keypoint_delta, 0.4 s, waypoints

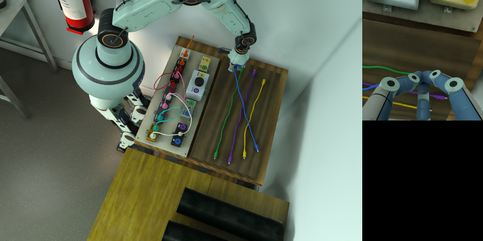R 348 1284 890, 0 100 0, 62 -1 78, 0, tips 0 -5 147, 5 3 147, -6 5 148. Base. Camera 2196, 7 90 43, 100 -8 0

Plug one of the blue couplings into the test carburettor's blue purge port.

R495554520484501477520499523t500522485i473484477m529482475 B500500500
